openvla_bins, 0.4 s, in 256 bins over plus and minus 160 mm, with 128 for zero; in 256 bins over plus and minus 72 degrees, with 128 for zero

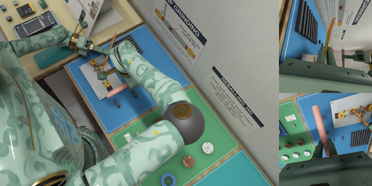R -37 -38 927, 2 33 94, -54 -79 29, 19. L -137 -171 1065, 94 33 7, 7 2 -100, 9. Base. Camera 990, 3 -37 -93

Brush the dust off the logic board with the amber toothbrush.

128 128 128 128 128 128 0 126 125 130 128 128 128 0 128 128 128
